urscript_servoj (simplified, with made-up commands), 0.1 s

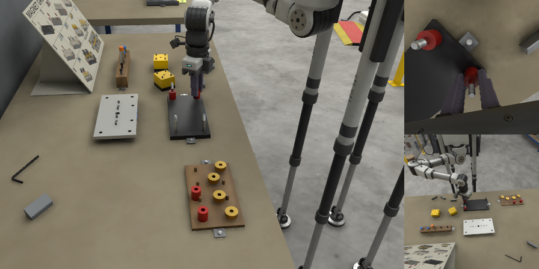R joints 62 96 -90 135 -86 86 -77, 579 37 40, 0 1 -100, -50 -86 -1, 20. Torso joints 620. Base. Camera 688 1062 608, -10 -81 -58, -99 11 2
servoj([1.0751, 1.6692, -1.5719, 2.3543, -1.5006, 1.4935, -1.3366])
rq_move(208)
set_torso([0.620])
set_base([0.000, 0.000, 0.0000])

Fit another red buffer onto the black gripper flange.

servoj([1.0752, 1.6674, -1.5761, 2.3554, -1.5059, 1.4913, -1.3444])
rq_move(180)
set_base([0.000, 0.000, -0.0001])
